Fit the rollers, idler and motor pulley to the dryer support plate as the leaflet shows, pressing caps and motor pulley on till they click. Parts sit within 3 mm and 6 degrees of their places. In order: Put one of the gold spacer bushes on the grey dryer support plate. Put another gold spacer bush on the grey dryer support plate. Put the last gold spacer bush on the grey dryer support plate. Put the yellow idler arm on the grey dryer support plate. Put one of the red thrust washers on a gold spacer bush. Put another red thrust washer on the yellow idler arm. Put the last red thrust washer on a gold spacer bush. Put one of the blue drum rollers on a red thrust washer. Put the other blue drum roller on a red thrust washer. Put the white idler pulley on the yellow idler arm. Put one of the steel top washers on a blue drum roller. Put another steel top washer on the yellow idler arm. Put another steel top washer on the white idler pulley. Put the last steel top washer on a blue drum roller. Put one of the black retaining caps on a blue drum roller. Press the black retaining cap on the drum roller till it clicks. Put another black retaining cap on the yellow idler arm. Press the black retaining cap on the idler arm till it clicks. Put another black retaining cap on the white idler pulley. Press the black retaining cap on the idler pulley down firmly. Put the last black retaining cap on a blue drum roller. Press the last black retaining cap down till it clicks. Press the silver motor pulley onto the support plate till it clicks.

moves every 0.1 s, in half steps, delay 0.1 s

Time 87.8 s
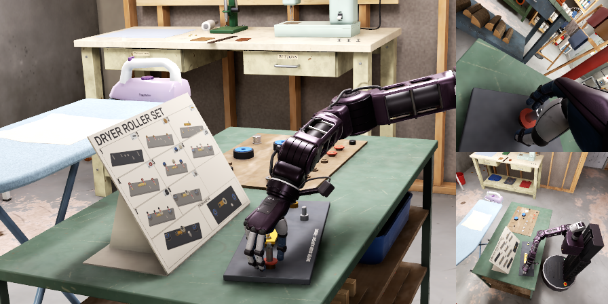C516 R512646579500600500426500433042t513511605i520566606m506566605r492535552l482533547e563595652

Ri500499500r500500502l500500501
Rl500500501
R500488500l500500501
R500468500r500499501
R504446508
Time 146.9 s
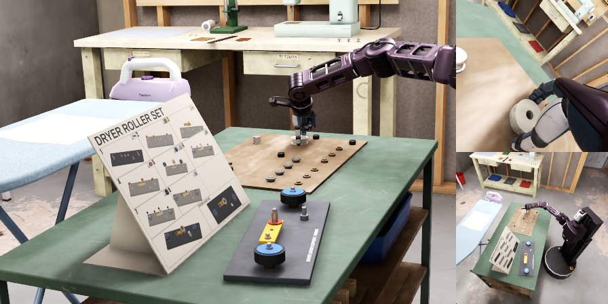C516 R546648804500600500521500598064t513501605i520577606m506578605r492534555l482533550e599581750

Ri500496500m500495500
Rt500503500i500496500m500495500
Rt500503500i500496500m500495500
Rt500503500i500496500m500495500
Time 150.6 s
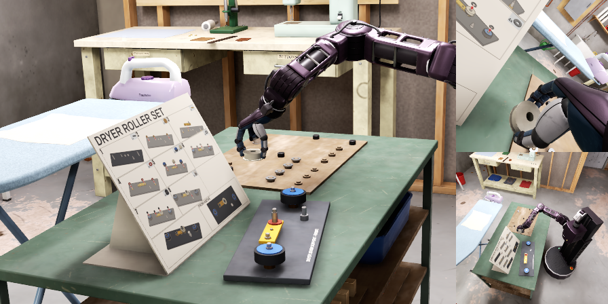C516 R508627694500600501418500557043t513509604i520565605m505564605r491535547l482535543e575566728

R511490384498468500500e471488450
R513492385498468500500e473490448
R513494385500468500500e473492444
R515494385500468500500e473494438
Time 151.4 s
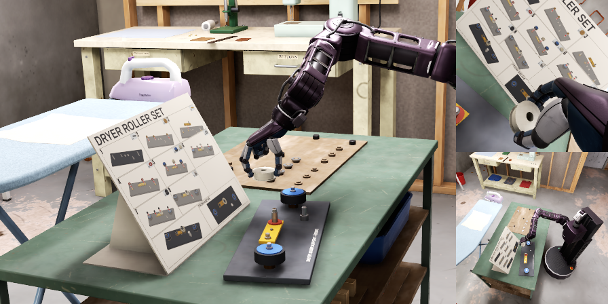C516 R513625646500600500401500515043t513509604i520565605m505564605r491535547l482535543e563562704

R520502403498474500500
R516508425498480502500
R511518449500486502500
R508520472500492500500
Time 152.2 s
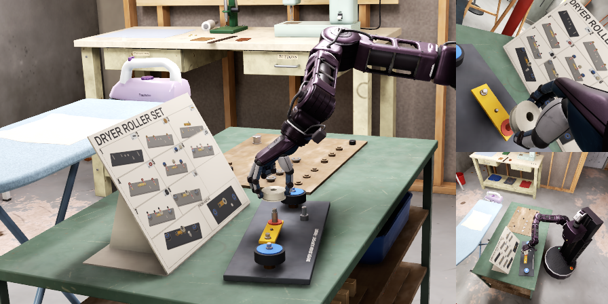C516 R516629625500600500400500495043t513509604i520565605m505564605r491535547l482535543e560565689

hold
hold
hold
R504498500
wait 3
R504512498e500500498
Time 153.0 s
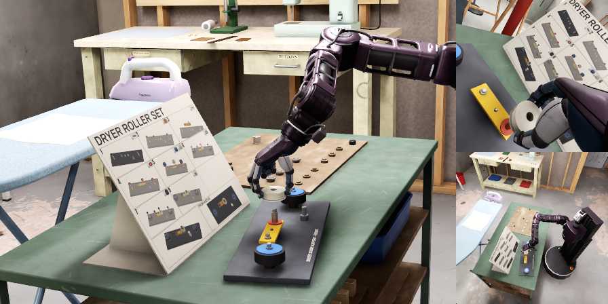C516 R516629626500600500400500495043t513509604i520565605m505564605r491535547l482535543e560565689

R504526498
R504526498
R502518498
R502512498
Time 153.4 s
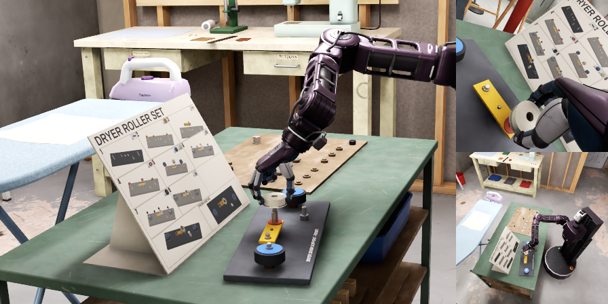C516 R517633626501600500400501495043t513509604i520565605m505564605r491535547l482535543e559567689

R502514500
R502514500
R502514498
R502514498
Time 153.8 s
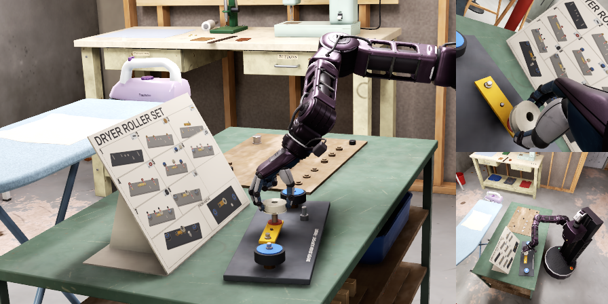C516 R517636626501600500400501495043t513509604i520565605m505564605r491535547l482535543e559569688

R502516498
R502516498
R502516498
R502514498
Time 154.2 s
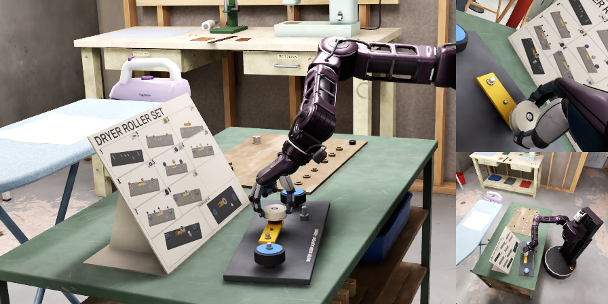C516 R516639626501600500400501495043t513509604i520565605m505564605r491535547l482535543e559571688

R502510500
hold
R504500498
Rt499516498m501491498r500501500
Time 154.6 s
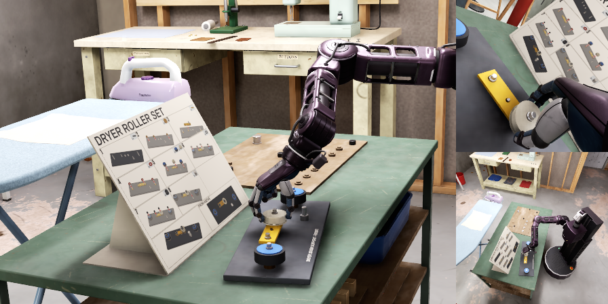C516 R516642626500600500400500495043t513509604i520565605m505564605r491535547l482535543e558573688

hold
hold
hold
hold
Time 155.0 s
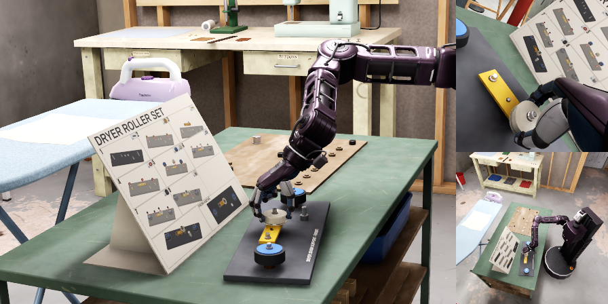C516 R517642626500600500400500495043t512509604i520565605m506564605r491536547l482535543e558573688

Rt501509500i499496500m500495499
Rt500501500i500499500m500499500
Rt500498500i500502500m500502500
Rt500496500i500504500m500504500
Rt500493500i500509500m500510500r500500501l500500501
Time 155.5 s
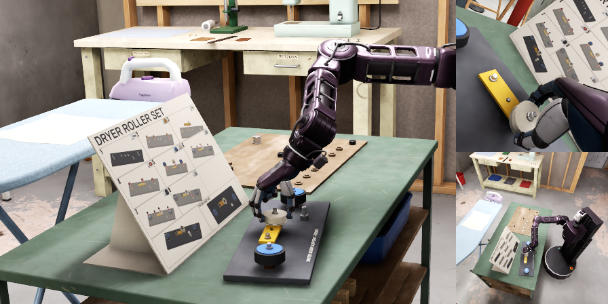C516 R517642625500600500400500495046t512507604i520566605m506566605r491536547l482535543e558573688

Rr500498503
Rt501499500r500499502l500498504
Rm499502500r500499505l500499503
R502490500m499500500l501498503
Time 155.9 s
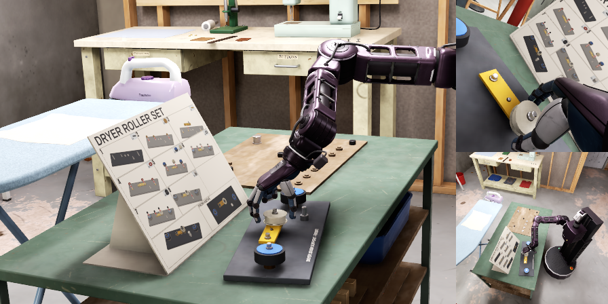C516 R517642625500600500400500495060t512501604i520574606m506575606r491535549l481534545e558573688

R502470504l501499502e504476508
R501454518t500501500r500500502l501499502
R504448542500504500500r500500502
R504456568500508500500l500500501
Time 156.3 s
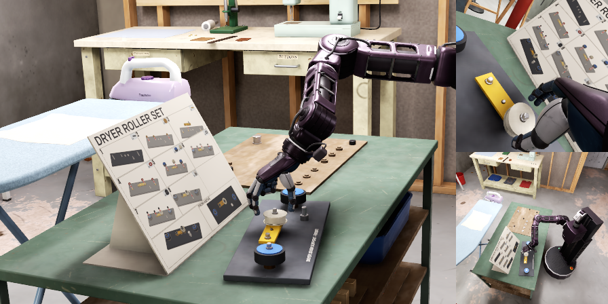C516 R517637627500600500400500495059t513503604i520575605m505575606r491534553l482532548e559569690

R505474592500512500500l500500501
R506490609500512500500r500499501e527486588
R506498611500512500500
R506498611502514500500l500501501
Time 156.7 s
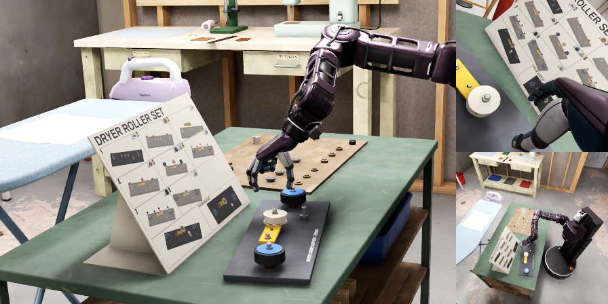C516 R517631645500600499400500502058t513504604i520575605m505575606r491534555l482532549e563565706

R506500611502514500500
R506502611500512498500
R506506611500512500500e550510577
R506510609502514500500
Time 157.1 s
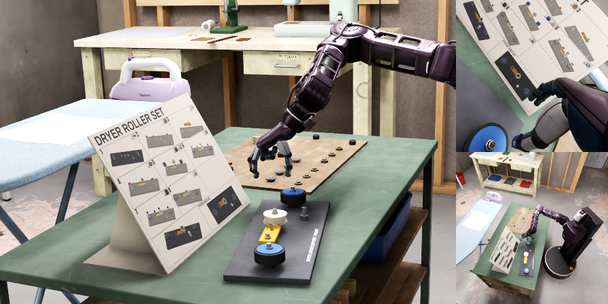C516 R518631669500600499401500512058t513504604i520575605m505575606r491533556l482533550e572567724

R506514609502514500500
R504518608500512500500
R504520608500512500500
R504524600502512500500
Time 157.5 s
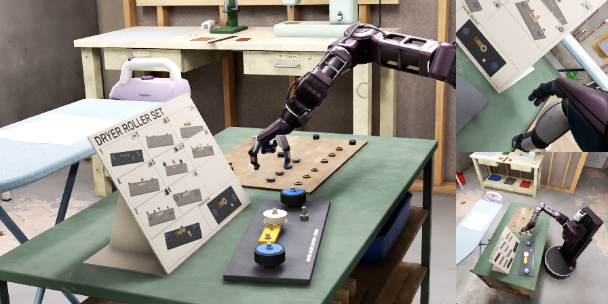C516 R519634692500600499402500521058t513504604i520575605m505575606r491533556l482533550e583571738

R505528588502510500500
R504532566500508500500
R504532542
R503526520502502500500
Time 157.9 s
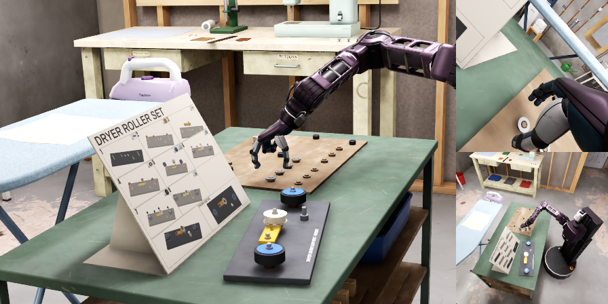C516 R520640711500600499404500528058t513504604i520575605m505575606r491533556l482533550e593576746

R500512506502502500500
R500502500
hold
hold
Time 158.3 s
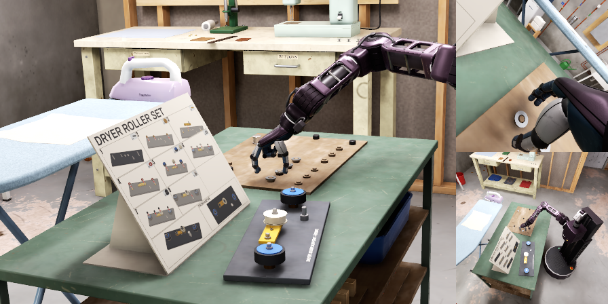C516 R520644714500600500404500529058t513504604i520575605m505575606r491533556l482533550e593577747

R500512500t500505500i500490500m500495500
R500526500e496518500
R500526500t500505500i500496500m500495500
R500516500t500505500i500498500m500495500
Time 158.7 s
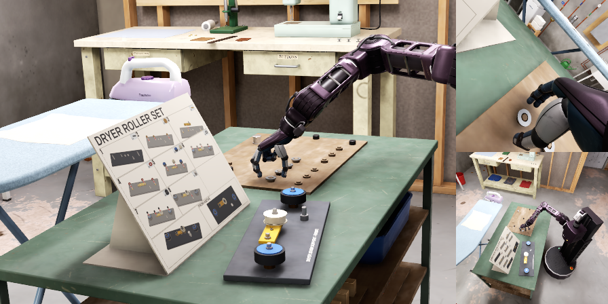C516 R520647714500600500404500529048t513508604i520566606m505571606r491533556l482533550e593578746

R500506498t500505500i500499500m500495500
Rt500501500i500499500m500499500
Rt500505499i500496499m500497499r500500499l501500499
Rt499500500i500499500m500499500r500501500l501500500
Rt500506499i500497499m500496499r500500499l500500499
Rt500504500i500496500m500495500r500500501l500499500
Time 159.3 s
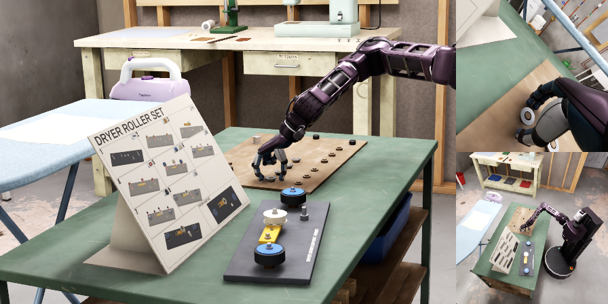C516 R520649714500600500404500529039t513514604i520564605m505566605r492534555l482533550e592580746

Ri500495500
R500498498t500503501m500496501
Rt500503500i500496500m500496500
Rt500503500i500496500m500495500l500501500
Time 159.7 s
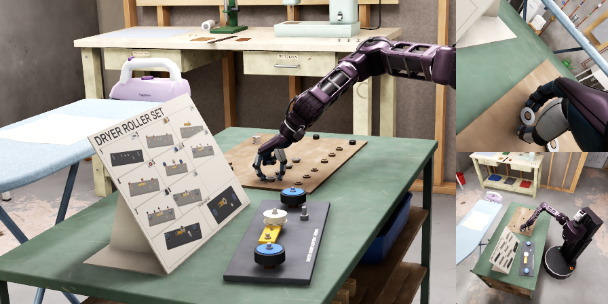C516 R520649714500600500404500529030t513517604i520560605m505561605r492533556l482532550e592580746

Rt500504500i500496500m500494500
Ri500496500
Rt500504500i500495500m500495500
Rt500501500i500499500m500499500
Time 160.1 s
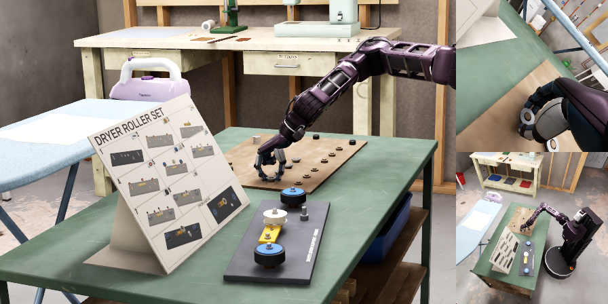C516 R520648714500600500404500529022t513521604i520556605m505555606r492534556l482533550e592580746

Rt500505499i499499500m500498499r500500498l500500499
R500490496i499499499l500500498
R500472492500498500500t500507499i499497499m500496499r500500497
R499454478500496500500t500506499i500496499l501500498
